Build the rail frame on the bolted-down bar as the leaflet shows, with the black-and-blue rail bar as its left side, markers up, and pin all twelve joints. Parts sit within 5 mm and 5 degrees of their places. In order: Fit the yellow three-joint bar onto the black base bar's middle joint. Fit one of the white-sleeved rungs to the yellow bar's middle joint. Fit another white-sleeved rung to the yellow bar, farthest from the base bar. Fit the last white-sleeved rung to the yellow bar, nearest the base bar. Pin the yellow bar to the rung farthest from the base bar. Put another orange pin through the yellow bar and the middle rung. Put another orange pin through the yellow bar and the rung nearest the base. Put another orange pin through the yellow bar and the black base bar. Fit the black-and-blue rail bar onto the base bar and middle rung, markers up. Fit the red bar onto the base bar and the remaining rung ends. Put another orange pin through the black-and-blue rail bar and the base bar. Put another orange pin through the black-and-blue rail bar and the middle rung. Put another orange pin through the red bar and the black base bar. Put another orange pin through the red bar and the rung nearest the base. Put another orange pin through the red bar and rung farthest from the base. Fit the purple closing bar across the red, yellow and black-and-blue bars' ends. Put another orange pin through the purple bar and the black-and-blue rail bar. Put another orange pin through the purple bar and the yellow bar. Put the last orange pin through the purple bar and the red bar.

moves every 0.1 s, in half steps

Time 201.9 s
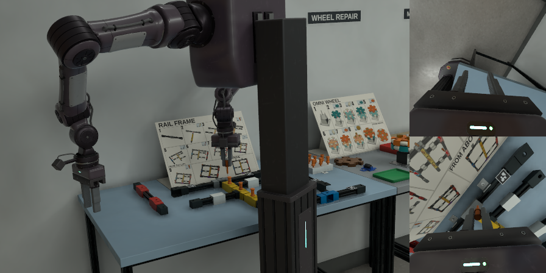C512 R514628703501600500594499467015e567506715 L410614561500600501435500576044e427495506

B513523496
B507513498
hold
hold
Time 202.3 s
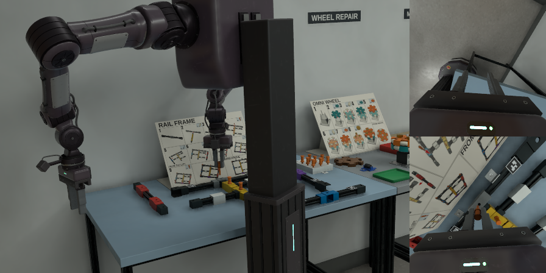C512 R508628701501600500594500466015e562506712 L402613559500600500436500577044e419495504

hold
hold
hold
hold
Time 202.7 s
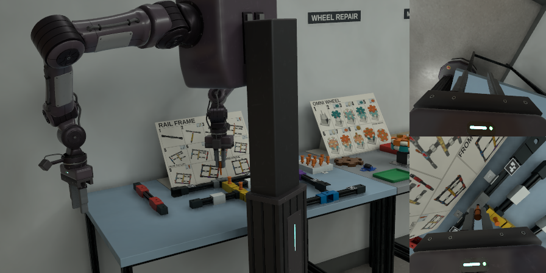C512 R508628701500600500594500466015e561506712 L403613559500600500436500577044e419495504

hold
hold
hold
hold
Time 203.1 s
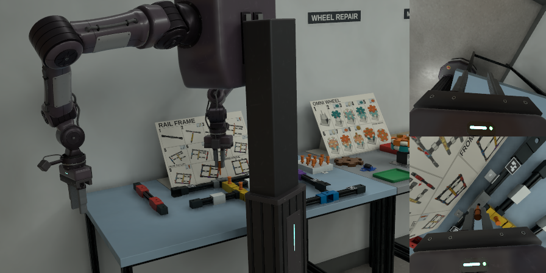C512 R508628701500600500594500466015e561506712 L403613559500600500436500577044e419495504

R505506496
R505512492
hold
hold
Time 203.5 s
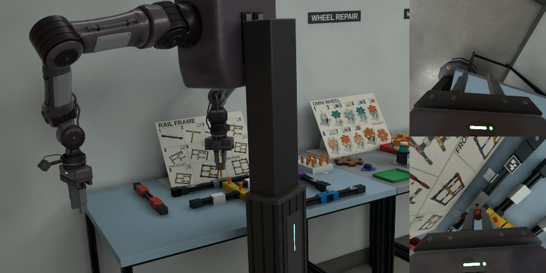C512 R509629700500600500594500466015e561507712 L403613559500600500436500577044e419495504

hold
R500506500
R500514500
R500520500
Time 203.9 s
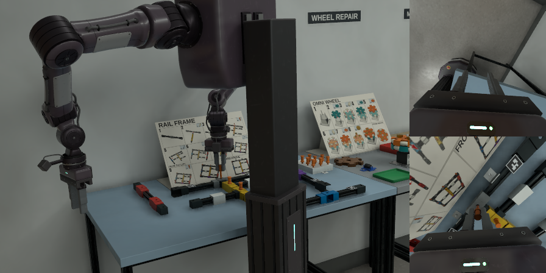C512 R508632700500600500594500466015e560508712 L403613559500600500436500577044e419495504

R501524497
R502526499
R502528499
R502526499
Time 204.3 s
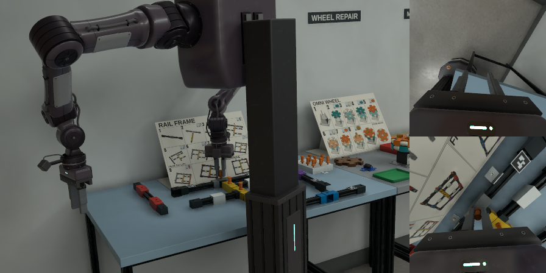C512 R508638700500600500594500466015e557511712 L403613559500600500436500577044e419495504

R502520499
R502510499
hold
hold
hold
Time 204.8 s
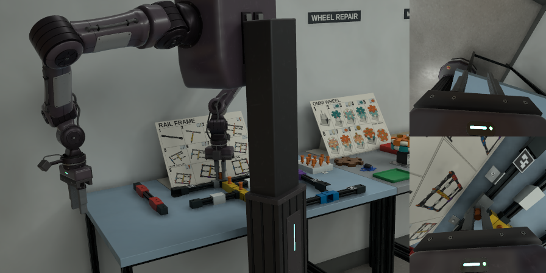C512 R508639700500600500594500466015e556513711 L403613559500600500436500577044e419495504

R504504499500500500535
hold
hold
hold
hold
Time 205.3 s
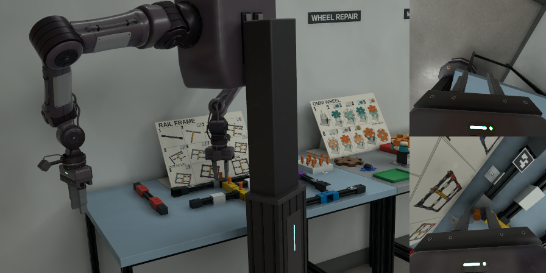C512 R508640700500600500594500466043e556513711 L403613559500600500436500577044e419495504

hold
hold
hold
R504488499
R509468495501502502500
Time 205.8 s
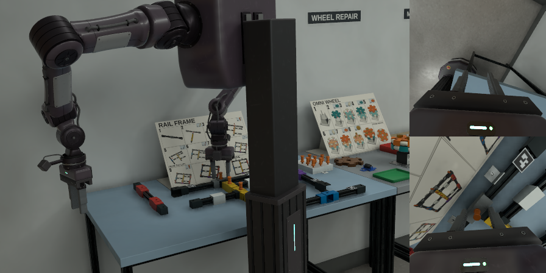C512 R509639699500600500594500466050e557512711 L403613559500600500436500577044e419495504

R517456489501504502500
R527456481500506500500
R538460472500510500500
R549462466500512500500
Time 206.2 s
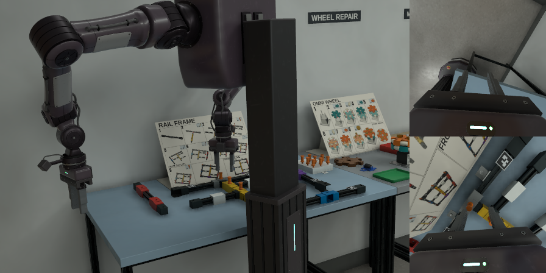C512 R514630696500600500592501462050e566507711 L403613559500600500436500577044e419495504

R562474456500516500500
R574490448498520501500
R581500443498520501500
R584504441500520500500
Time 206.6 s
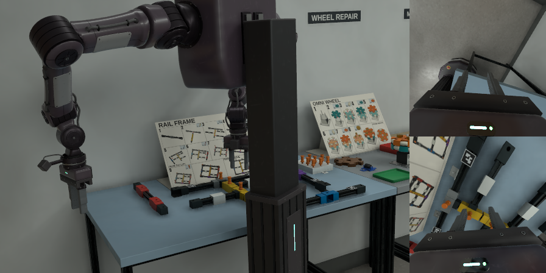C512 R529626685499600500586500449050e579502707 L403613559500600500436500577044e419495504

R586506439500522500500
R584504439500522500500
R586504439500520500500
R586504439500522500500
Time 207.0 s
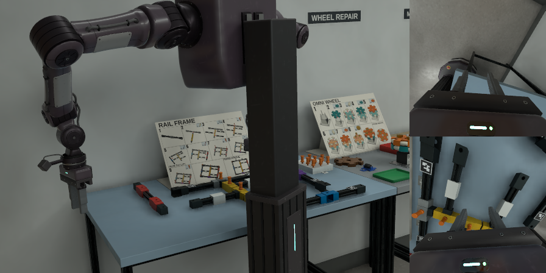C512 R548627671500600500577500436050e588499702 L403613559500600500436500577044e419495504

R586504439500522500500
R586504439500520500500
R584504439501522502500
R584504441501522502500e513510489
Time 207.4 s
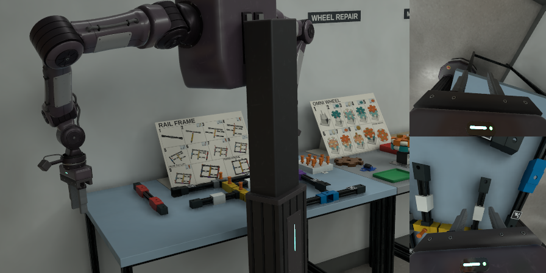C512 R566628658500600500565500424050e592498700 L403613559500600500436500577044e419495504

R586504441500522500500
R589504437500522500500
R582508440501520502500e506538487
R581514443500520500500e509544479
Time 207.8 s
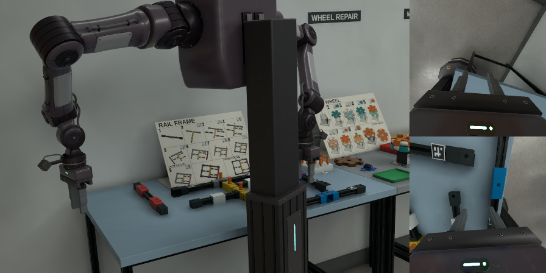C512 R585630645500600500551500414050e594504697 L403613559500600500436500577044e419495504

R567520450500518500500e507546478
R542526469500512500500
R521524483
R509512495
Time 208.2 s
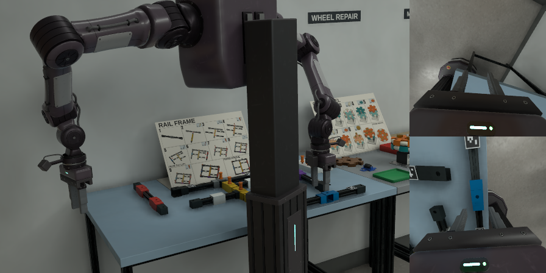C512 R595635638500600500543500410050e594513693 L403613559500600500436500577044e419495504

R504502499500500500500
hold
hold
R502518499
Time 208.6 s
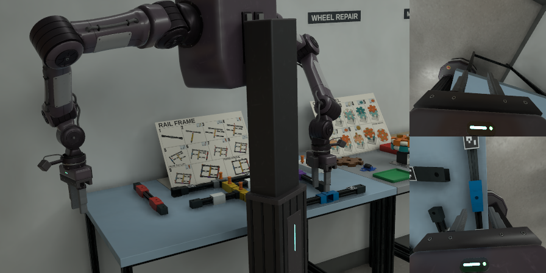C512 R595635637500600500543500410050e594513693 L403613559500600500436500577044e419495504

R500534500
R500538500
R500536500
R501532497
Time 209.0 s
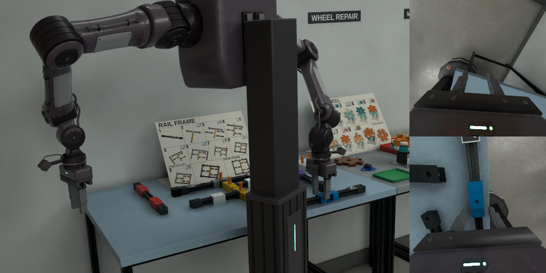C512 R595643638500600500543500410050e593519691 L403613559500600500436500577044e419495504

R502524499
R502514499
hold
hold
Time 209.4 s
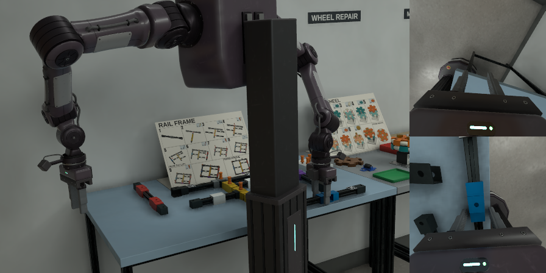C512 R595646638500600500543500410050e592522690 L403613559500600500436500577044e419495504

hold
R500500500500500500460
R502500499500500500460
R502500499500502500460
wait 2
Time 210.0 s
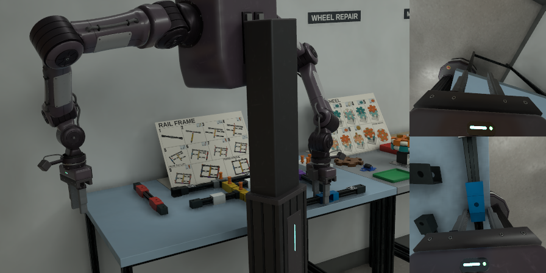C512 R595646638500600500542500409036e592521690 L403613559500600500436500577044e419495504

R502498499500500500460
R502498499500500500470
hold
R502488499
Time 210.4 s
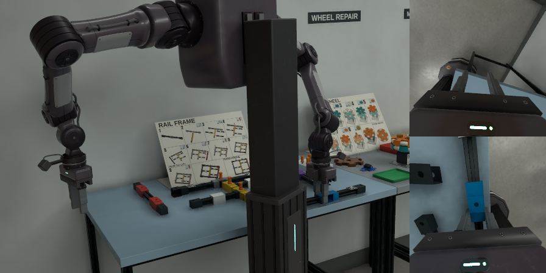C512 R595646638500600500542500409030e592521690 L403613559500600500436500577044e419495504

R502466499500498500500
R500448500
R494440502500496500500
R475444514500490500500
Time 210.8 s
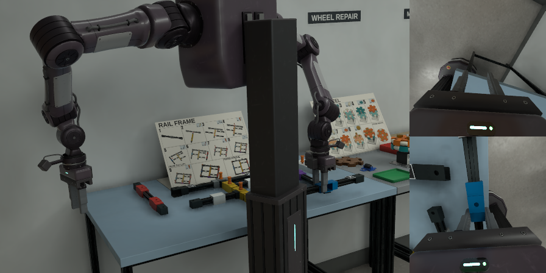C512 R594635638500600500545499411030e594514693 L403613559500600500436500577044e419495504

R448454531501480502500
R425466544501470502500
R411476548500466500500
R405482543500464500500
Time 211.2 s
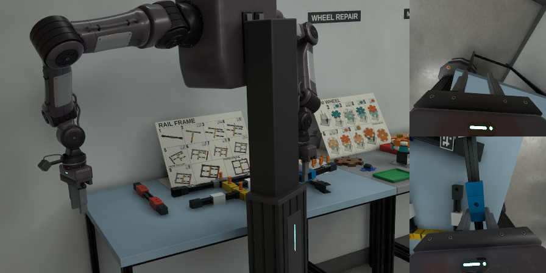C512 R577628648500600500565500424030e595502697 L403613559500600500436500577044e419495504

R402482540500464500500
R400484535500464500500
R397486527500464500500
R394490520500464500500
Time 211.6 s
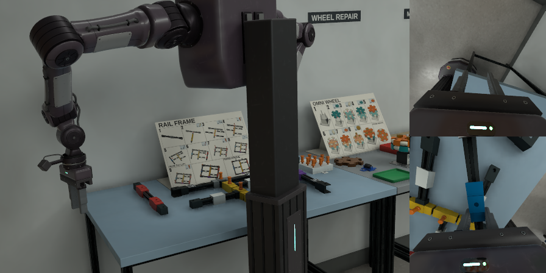C512 R554625655500600500583500445030e593500699 L403613559500600500436500577044e419495504

R394492514500462500500
R393494507500462500500e448556520
R393496501500464500500
R394498492502464499500
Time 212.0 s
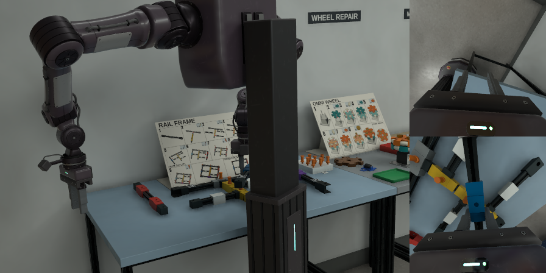C512 R529624657500600500596500471030e582512703 L403613559500600500436500577044e419495504

R396498481500462500500
R395500474500462500500
R400502468500464500500
R401506461502464499500
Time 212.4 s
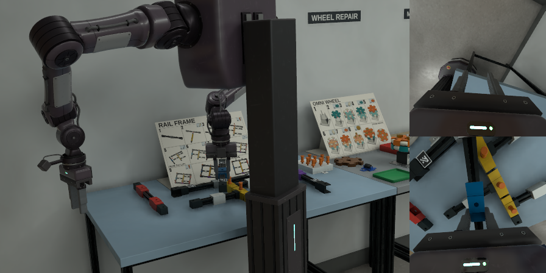C512 R506625651500600500600500499030e561529703 L403613559500600500436500577044e419495504

R403510456502462499500e381552476
R407516448500462500500e384542468
R410518445500464500500
R418524444500466500500
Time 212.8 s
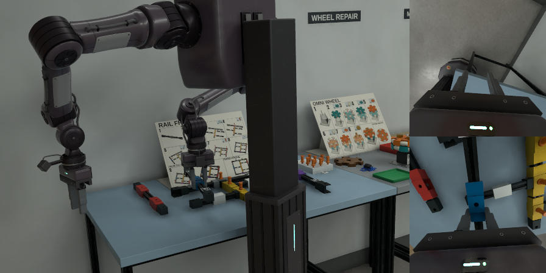C512 R485629639501600500596499528030e536539695 L403613559500600500436500577044e419495504

R425532445501468502500
R445542457501476502500
R471550475499488503500
R492556490499496503500
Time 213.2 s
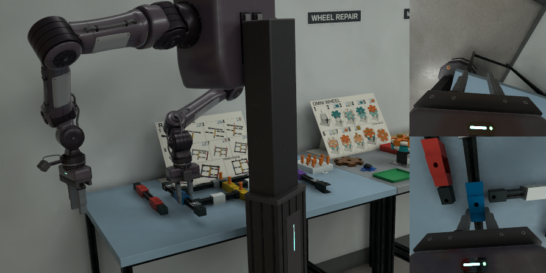C512 R474639631500600500591500542030e522543685 L403613559500600500436500577044e419495504

R502554499
R503538503501500502500
R505516502
hold
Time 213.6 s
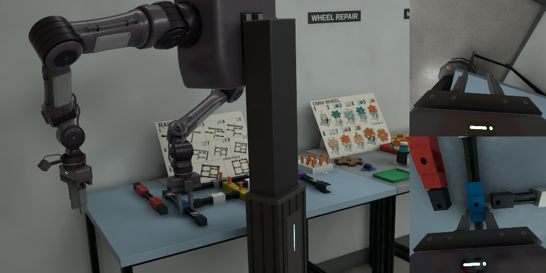C512 R474646631500600500590500543030e521545683 L403613559500600500436500577044e419495504

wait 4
R504500500
hold
hold
R503502501500500500510
hold
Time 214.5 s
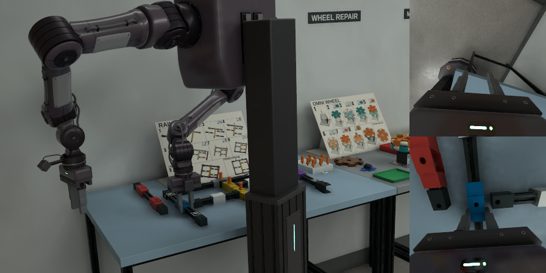C512 R475646631500600500591500543030e522545683 L403613559500600500436500577044e419495504

hold
R504502500
R507500502500502500500
R510498503500504500491
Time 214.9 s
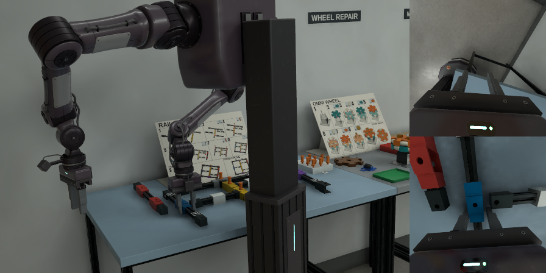C512 R475647632500600500591500542040e522545683 L403613559500600500436500577044e419495504

R510498505500506500500
R508498505500506500500
R508500505500504500500
hold
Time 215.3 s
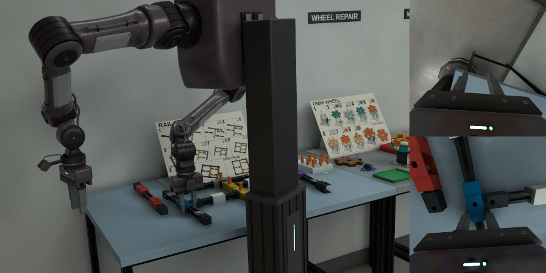C512 R477647632500600500592500538032e524545684 L403613559500600500436500577044e419495504

R505500502500502500497
hold
hold
hold
R510500503
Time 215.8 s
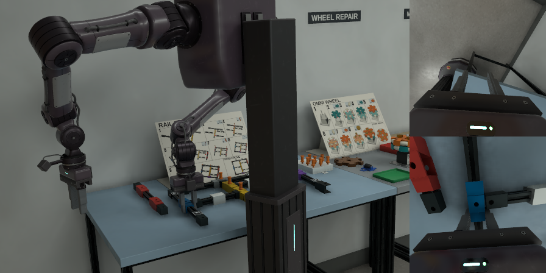C512 R477647633500600500593500538030e524545684 L403613559500600500436500577044e419495504

R517500506
R523498508500496500500
R525498510500494500500
R523498508500494500500
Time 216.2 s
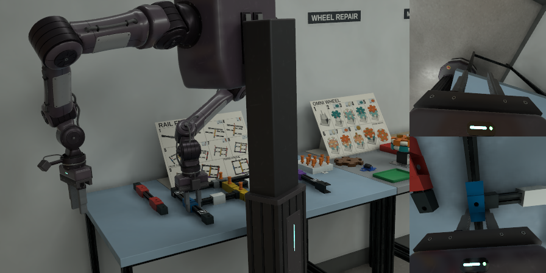C512 R482647634500600500592500540030e527544687 L403613559500600500436500577044e419495504

R521498509500494500500
R513500506
R508500503
hold
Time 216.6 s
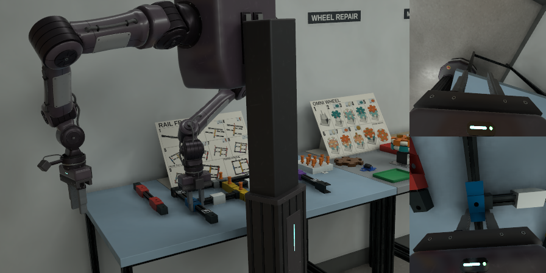C512 R484647635500600500591500542030e529544688 L403613559500600500436500577044e419495504

hold
hold
R502498499500500500520
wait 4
R503500501
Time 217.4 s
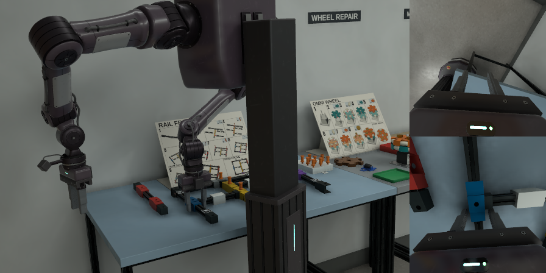C512 R484646635500600500591500542050e529544688 L403613559500600500436500577044e419495504

hold
hold
R502490499
R502474499
R501460502
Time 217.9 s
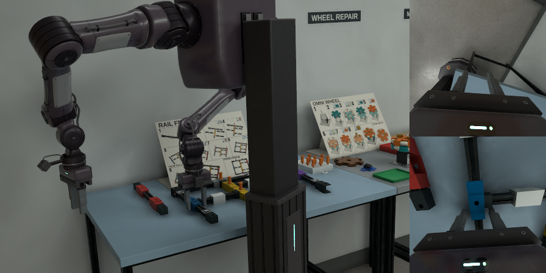C512 R484644635500600500591500542050e529543689 L403613559500600500436500577044e419495504

R500452504
R486454514
R465466526
R444480539e465482505
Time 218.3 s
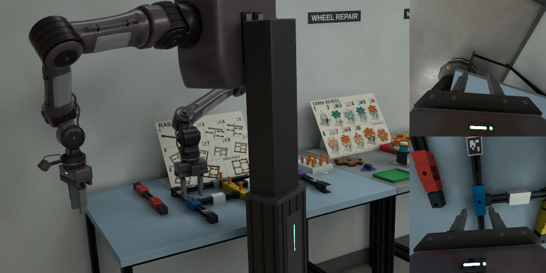C512 R480635639500600500591500542050e528540692 L403613559500600500436500577044e419495504

R431492548
R422498554
R422502554
R423502556
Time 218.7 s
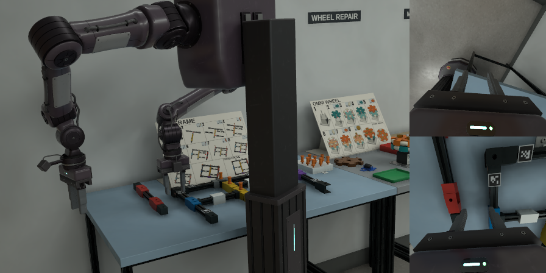C512 R463634650500600500591500542050e519537691 L403613559500600500436500577044e419495504

R423502556501502502500
R423502556
R424502553
R435502547
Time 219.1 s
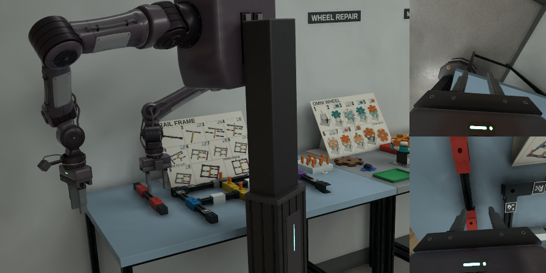C512 R445635662500600500591500542050e508534687 L403613559500600500436500577044e419495504

R454500535500500500500
R476498520
R492496507
hold
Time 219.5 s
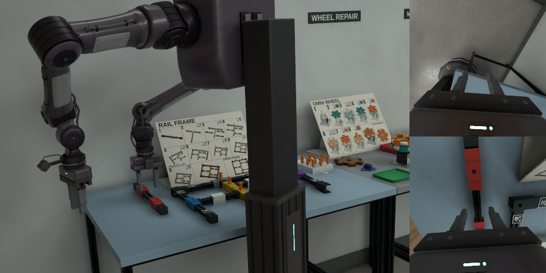C512 R438635667501600500591500541050e502532683 L403613559500600500436500577044e419495504

hold
hold
R504518499
R504536499
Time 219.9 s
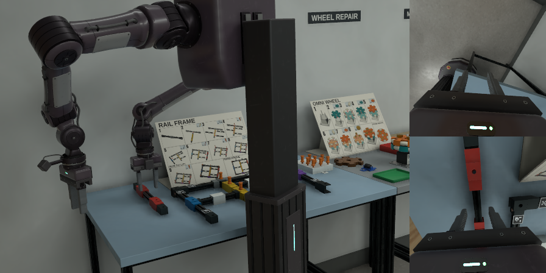C512 R438637667500600500591500542050e502532682 L403613559500600500436500577044e419495504

R504538499
R503532501
R503528501
R503522501
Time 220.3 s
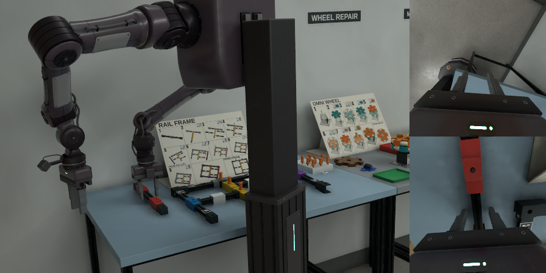C512 R438645667501600500591500542050e500535677 L403613559500600500436500577044e419495504

R503512501
hold
hold
R504498500
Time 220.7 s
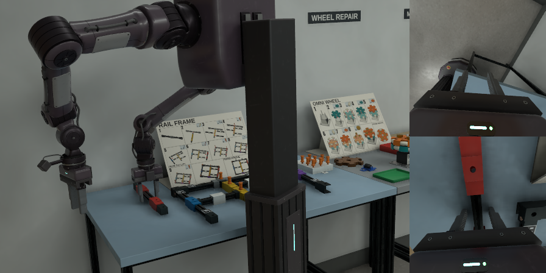C512 R438647667500600500591500542050e500535676 L403613559500600500436500577044e419495504

R504498500501500502460
R504498500501500502460
R504498499500500500460
R502498499500500500460
